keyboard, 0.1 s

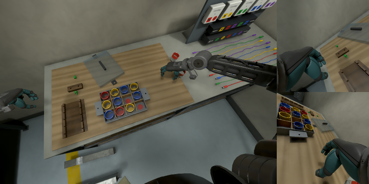R 198 584 371, 0 100 1, -90 0 44, 61, tips 15 9 125, 24 84 125, 7 85 125, -10 40 66. L -525 497 164, 0 100 0, 33 0 -94, 27, tips 15 -26 124, 23 -68 125, 6 -68 125, -10 -40 66. Base. Camera 697, 0 91 40, 100 0 0

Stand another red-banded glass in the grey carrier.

R> d20 w11
